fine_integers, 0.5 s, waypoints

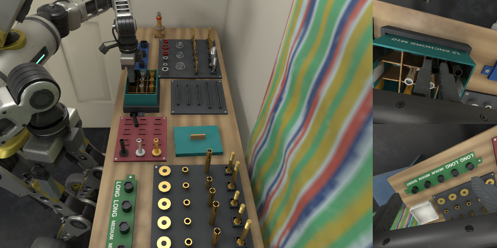R 342 -306 270, 0 0 -100, 0 100 0, 110. L 290 242 80, 0 0 -100, -21 98 0, 13. Base. Camera 619 -617 777, -9 68 -72, 99 17 4
34162,-30647,27036,-6,-31414,-5,11000,28992,24163,7980,-3238,31236,-65,1285,0,0,0

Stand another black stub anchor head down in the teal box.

34180,-30701,27048,-10,-31411,1,11000,28992,24163,6980,-3237,31209,108,2785,-53,0,-2
